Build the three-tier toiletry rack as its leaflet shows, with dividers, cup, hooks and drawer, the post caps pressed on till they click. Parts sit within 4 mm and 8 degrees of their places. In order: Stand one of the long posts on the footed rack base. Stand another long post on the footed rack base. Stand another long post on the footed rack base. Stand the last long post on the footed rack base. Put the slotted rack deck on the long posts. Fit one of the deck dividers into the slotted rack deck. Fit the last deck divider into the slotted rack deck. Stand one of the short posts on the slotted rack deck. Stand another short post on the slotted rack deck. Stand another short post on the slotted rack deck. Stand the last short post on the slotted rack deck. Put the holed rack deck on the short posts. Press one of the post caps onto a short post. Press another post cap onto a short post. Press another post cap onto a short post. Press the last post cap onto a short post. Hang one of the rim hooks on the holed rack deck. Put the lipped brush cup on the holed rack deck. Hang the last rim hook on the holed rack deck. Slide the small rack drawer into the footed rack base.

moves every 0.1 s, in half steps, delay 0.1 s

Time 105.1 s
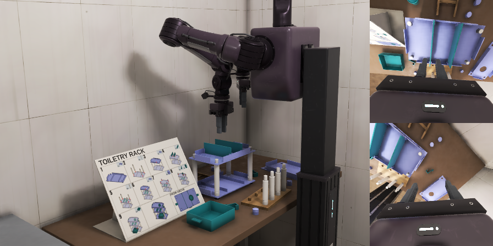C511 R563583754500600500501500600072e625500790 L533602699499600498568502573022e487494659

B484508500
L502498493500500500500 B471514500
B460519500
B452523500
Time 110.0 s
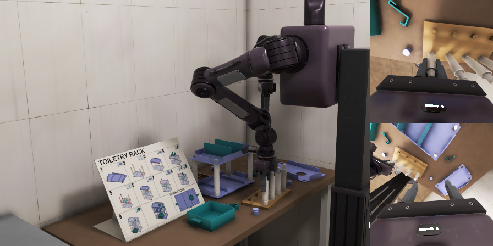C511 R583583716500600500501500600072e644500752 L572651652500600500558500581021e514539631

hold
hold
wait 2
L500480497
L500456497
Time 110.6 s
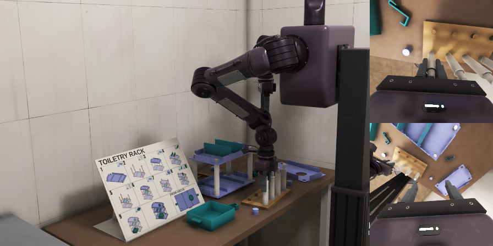C511 R583583716500600500501500600072e644500752 L572651652500600500558500581021e514539631

L493436501500498500500
L484422506
L468418515500496500500
L451418523e473430476
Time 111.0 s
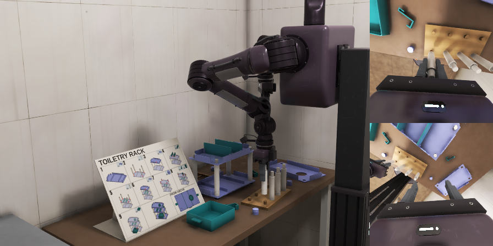C511 R583583716500600500501500600072e644500752 L570636654500600500557500582021e509528629

L440424529500494500500e472430469
L433432533500492500500e477440462
L427438535500492500500e480448462
L426444537501492501500e485450465
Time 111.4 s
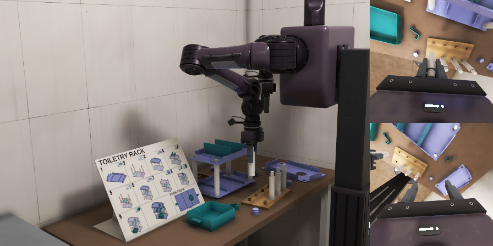C511 R583583716500600500501500600072e644500752 L556619661500600500553500585021e503514621

L424448538501492501500e490456471
L423448539500494500500e493464474
L421452541500494500500
L424462538
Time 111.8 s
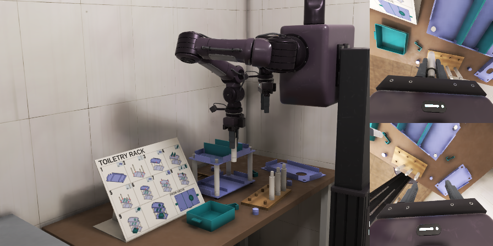C511 R583583716500600500501500600072e644499752 L538608670500600501548499588021e501505614

L437478532501498501500
L455498521501498501500
L477518510
L493528501
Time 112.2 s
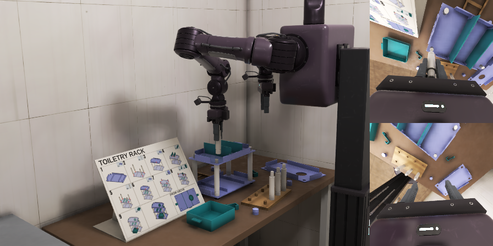C511 R583583716500600500501500600072e644499752 L526605677500600501547499589021e501505614

L500518497
hold
hold
hold
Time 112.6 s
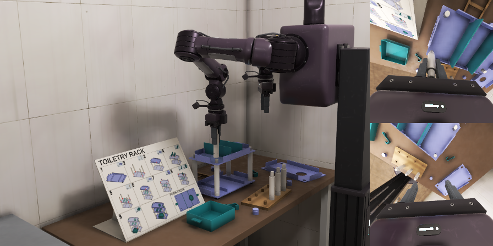C511 R583583716500600500501500600072e644499752 L526608677499600501547499588021e501506615

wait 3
L501500499
L501504499
L501506499
L501506499
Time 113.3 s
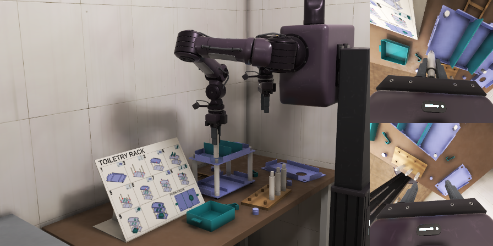C511 R583583716500600500501500600072e644499752 L526609677499600501547499588021e501507615

L500508497
L500510497
L500508497
L500508497
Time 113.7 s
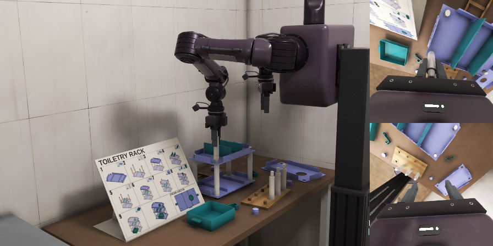C511 R583583716500600500501500600072e644499752 L526611677499600501547499588021e501508616

L500508497
L500508497
L500508497
L501508499
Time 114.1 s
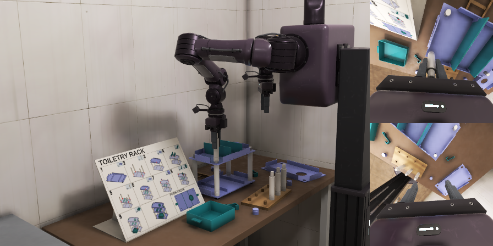C511 R583583716500600500501500600072e644499752 L525613677499600501547499588021e501509616

L501506499
hold
hold
L500500497500500500519
hold
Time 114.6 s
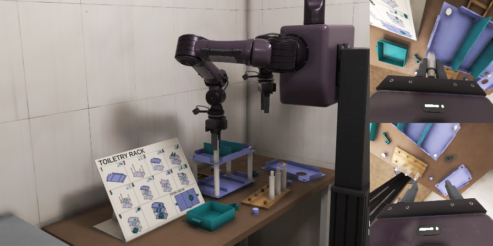C511 R583583716500600500501500600072e644499752 L526614677500600501547500588021e501510616

hold
hold
hold
hold
hold
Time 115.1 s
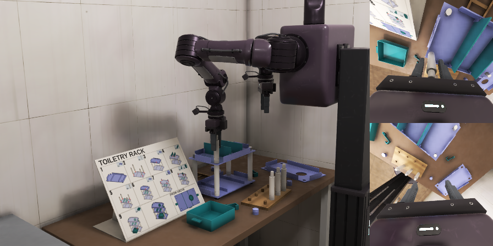C511 R583583716500600500501500600072e644499752 L525614677500600501547500588040e501510616

hold
L502488496
L502466496
L500444497
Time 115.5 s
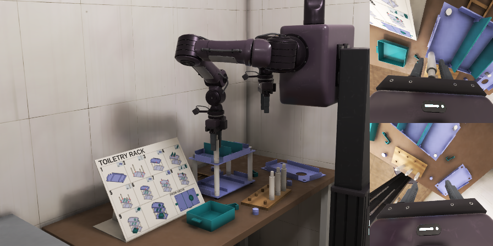C511 R583583716500600500501500600072e644499752 L526612677499600501547500588040e501508615

L500430497e501456486
L510438494
L526464490
L546496489500502500510
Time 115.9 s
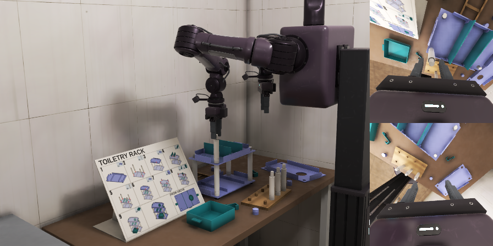C511 R583583716500600500501500600072e645500752 L526600677499600501547499588040e501502613

L566524484
L581544479500504500500
L589554477500506500500
L592558477499508499500
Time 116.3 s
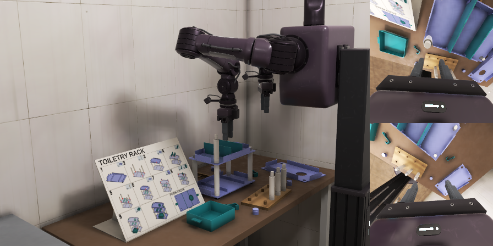C511 R583583716500600500501500600072e645500752 L542606673499600501549499587050e503507620

L591560478499510499500
L588562478500510500500e529544557
L586562477500508500500
L585560478500506500500
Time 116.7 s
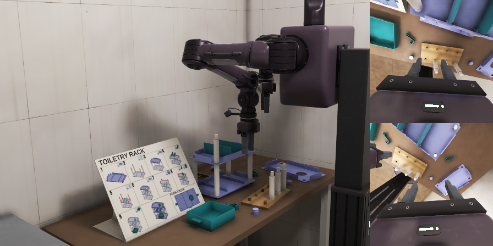C511 R583583716500600500501500600072e645500752 L560618669500600500554500584050e508515630

L582558478501506499500
L569550481501504499500
L550536485
L529520490
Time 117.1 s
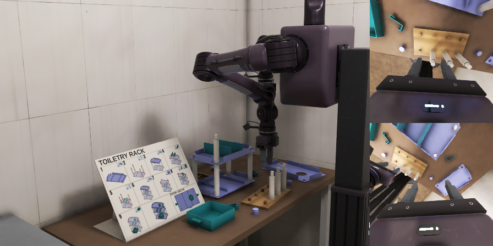C511 R583583716500600500501500600072e644499752 L579632665500600500558500582050e519529642

L512508495
L502500496500502500500
hold
L500498497
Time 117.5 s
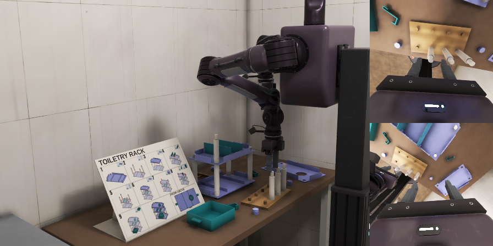C511 R583583716500600500501500600072e644499752 L581634664500600500558500581050e520530642

hold
hold
L500522497
L500546497
L500556497
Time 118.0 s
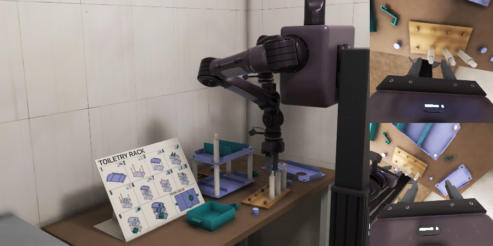C511 R583583716500600500501500600072e644500752 L581637664500600500558500581050e520531642

L500556497
L500550497e513524502
L500540497e511516503
L500522497
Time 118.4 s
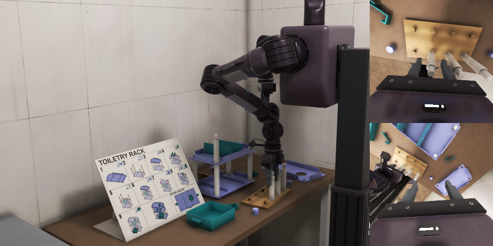C511 R583583716500600500501500600072e644500752 L581649664500600500558500581050e523538642

L500506497
hold
L500498497500500500460
L500498497500500500460
L501498499500500500460
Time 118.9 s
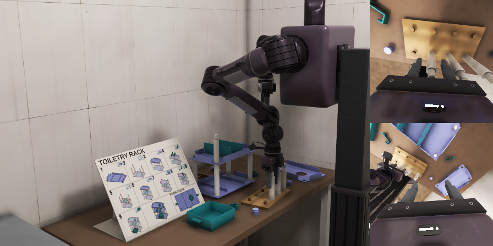C511 R583583716500600500501500600072e644500752 L581651664500600500558500581050e524539643

L501500499500500500460
L500500497500500500466
hold
hold
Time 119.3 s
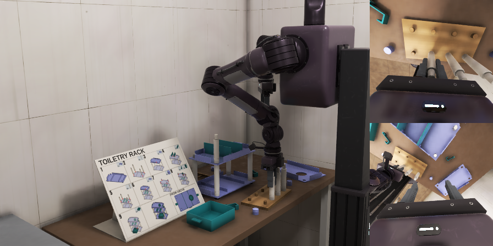C511 R583583716500600500501500600072e644500752 L581651664500600500558500581021e524539643

hold
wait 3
L500478497
L500454497
L497430500
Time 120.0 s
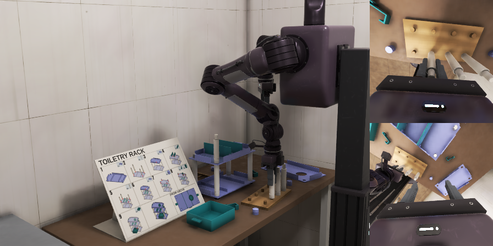C511 R583583716500600500501500600072e644500752 L581646664500600500558500581021e523537642

L494414500500498500500
L487404503
L478400506500498500500
L470400511e474428483
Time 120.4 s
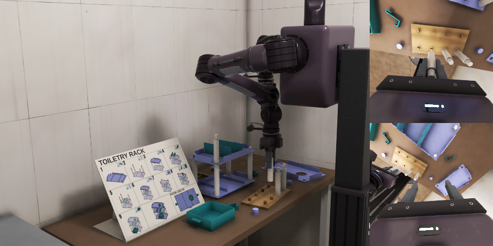C511 R583583716500600500501500600072e644500752 L578626666500600500557500582021e517525640

L459404515500498500500
L451408520500496500500e476418470
L444414521499496501500e477414465
L436422525499496501500e480424459
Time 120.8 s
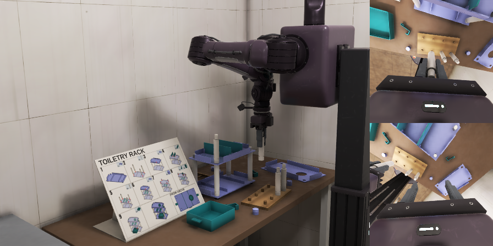C511 R583583716500600500501500600072e644500752 L569608670500600501556499583021e512511636

L429428528500496500500e487422455
L426434531500496500500e490432455
L420438531500496500500e490454458
L417444533500496500500e492466464
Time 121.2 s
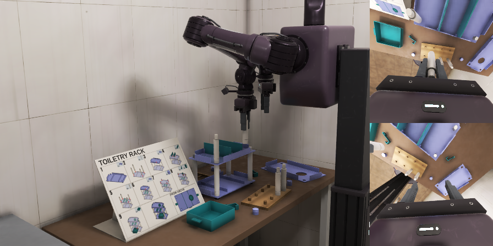C511 R583583716500600500501500600072e644500752 L551590677500600500553500585021e508492624

L413452535500496500500
L411458536500496500500
L410462537501496501500
L407474537501494501500
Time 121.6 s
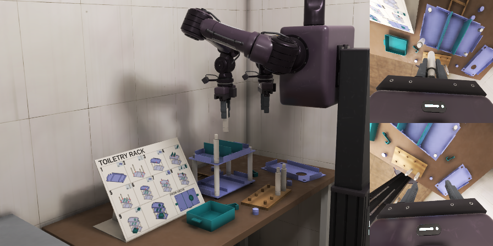C511 R583583716500600500501500600072e645500752 L531581686500600500550500586021e508488619

L406486536
L409508536500498500500
L414532533501496501500e509520535
L432562529e505540539
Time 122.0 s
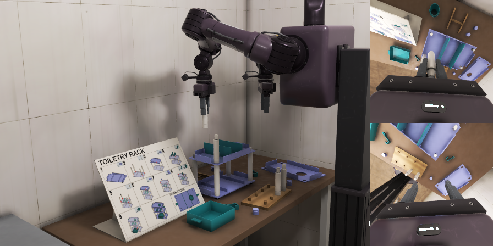C511 R583583716500600500501500600072e645500752 L511582695501600500548500588021e509490623

L452584518e498560534
L473594508501498501500
L487592503
L496572498
